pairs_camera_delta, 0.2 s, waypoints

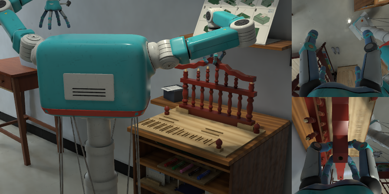R 320 -172 1866, 1 95 30, -100 2 -5, 42, tips 0 -27 122, 28 0 122, 0 28 122, -28 0 122. L -462 -362 1985, 1 96 30, 99 2 -11, 126, tips 0 73 123, 73 0 123, 0 -73 123, -73 0 123. Base. Camera 746, -1 -95 -30

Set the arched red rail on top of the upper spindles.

R: position x=+12 y=-14 z=+31 rotation rx=+0.0 ry=-0.4 rz=-0.2 grip=-15 thumb thumb_x=+0 thumb_y=+24 thumb_z=-11 index index_x=-33 index_y=+0 index_z=-18 middle middle_x=+0 middle_y=-32 middle_z=-17 ring ring_x=+33 ring_y=+0 ring_z=-18 | L: position x=+0 y=+0 z=+1 rotation rx=-0.1 ry=+0.0 rz=+0.0 | base forward=+0 left=+0 turn_left=+0.0
